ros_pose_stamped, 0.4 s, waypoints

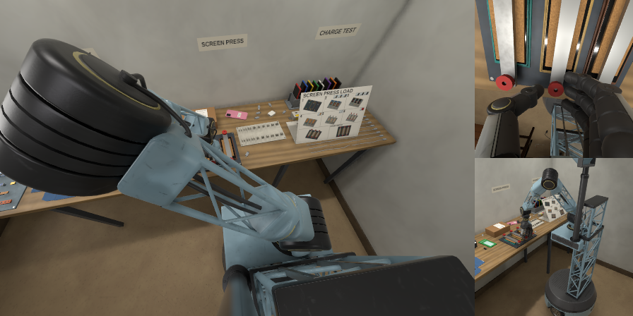R 456 271 62, 0 1 -100, 16 -99 -1, 39, tips 0 -31 176, 30 27 178, 0 31 178, -30 27 178. Base. Camera 8 195 806, 52 -7 -85, -14 -99 0
pose: {position: {x: 0.4564, y: 0.2713, z: 0.0617}, orientation: {x: -0.997, y: -0.081, z: -0.001, w: 0.004}}
gripper: {position: 0.0386}
thumb: {thumb_x: 0.0000, thumb_y: -0.0310, thumb_z: 0.1757}
index: {index_x: 0.0303, index_y: 0.0271, index_z: 0.1777}
middle: {middle_x: 0.0000, middle_y: 0.0309, middle_z: 0.1783}
ring: {ring_x: -0.0303, ring_y: 0.0271, ring_z: 0.1777}
base: {forward: 0.0000, left: 0.0000, turn_left: 0.000}

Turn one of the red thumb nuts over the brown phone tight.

pose: {position: {x: 0.4568, y: 0.2687, z: 0.0860}, orientation: {x: -0.883, y: -0.470, z: 0.000, w: 0.004}}
gripper: {position: 0.0384}
thumb: {thumb_x: 0.0000, thumb_y: -0.0320, thumb_z: 0.1758}
index: {index_x: 0.0303, index_y: 0.0291, index_z: 0.1784}
middle: {middle_x: 0.0000, middle_y: 0.0306, middle_z: 0.1781}
ring: {ring_x: -0.0303, ring_y: 0.0286, ring_z: 0.1786}
